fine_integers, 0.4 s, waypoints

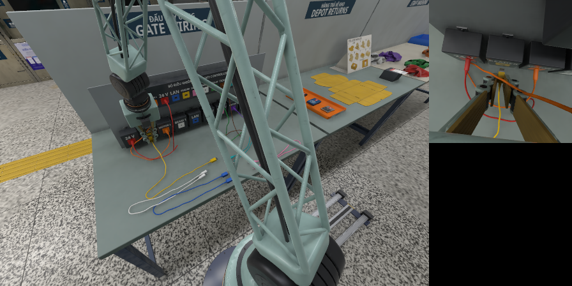R 721 161 86, 29 0 -96, 2 -100 0, 14. Base. Head -29 44. Camera 51 170 630, 62 -35 -70, -48 -88 0
72057,16051,8648,-31055,-257,-4644,1448,0,0,0,-5052,7761

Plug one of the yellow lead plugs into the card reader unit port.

73349,16023,8658,-31081,-126,-4623,0,3,-2,5,-5116,7745
